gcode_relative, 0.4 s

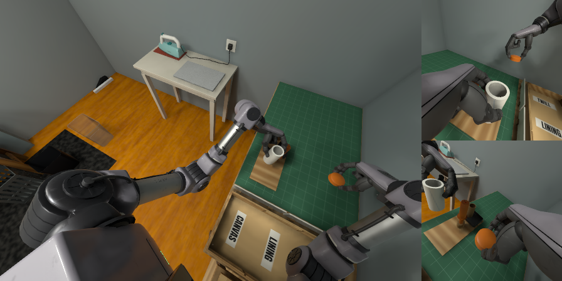R 619 -191 288, -10 14 -99, 82 58 0, 35, tips 15 18 125, 23 71 125, 5 64 126, -12 43 56, -28 40 51. L 557 28 253, -38 -62 -68, -85 52 0, 44, tips 15 -16 124, 23 -75 126, 5 -75 125, -12 -42 59, -27 -39 54. Base. Camera 204 46 798, 32 34 -88, 72 -69 0

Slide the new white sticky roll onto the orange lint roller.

T1 G91 G1 X0.0 Y0.0 Z0.0 A0.0 B0.0 C0.0 S20.2
T2 G91 G1 X64.5 Y-11.9 Z44.0 A-0.2 B-0.1 C7.8 S29.0
T2 M100 (thumb) 0.7 0.4 -1.0
